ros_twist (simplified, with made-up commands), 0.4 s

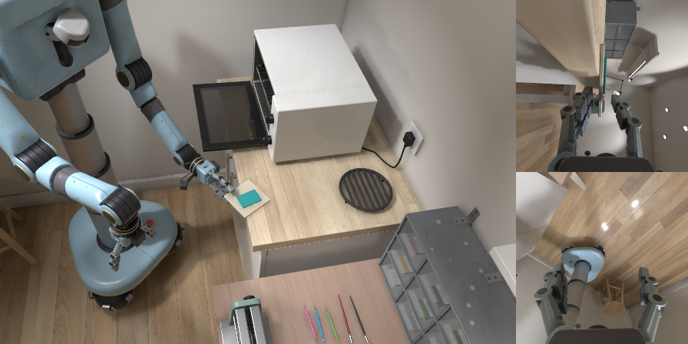R 499 -241 988, -10 0 -100, 0 -100 0, 104. L 553 131 875, 99 -17 -3, 3 -1 100, 32. Camera 1052 -550 2026, -32 54 -77, 83 55 4

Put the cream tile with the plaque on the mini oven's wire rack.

right_twist: {linear: {x: 0.000, y: 0.000, z: 0.000}, angular: {x: 0.00, y: 0.00, z: 0.00}}
right_gripper: {position: 0.104}
left_twist: {linear: {x: 0.000, y: 0.000, z: 0.000}, angular: {x: 0.00, y: 0.00, z: 0.02}}
left_gripper: {position: 0.000}
